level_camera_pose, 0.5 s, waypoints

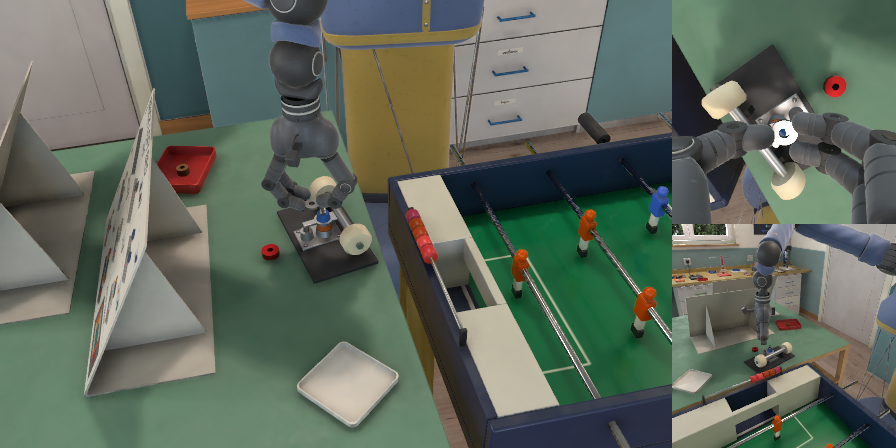R -86 718 923, 0 100 -2, -97 1 26, 15, tips 0 -21 159, 15 17 160, -15 17 160. Base. Camera 1576, -4 64 77, 100 6 0
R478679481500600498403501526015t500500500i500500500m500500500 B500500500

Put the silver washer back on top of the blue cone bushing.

R482683487501600499402501522000t500504498i500496498m500496498
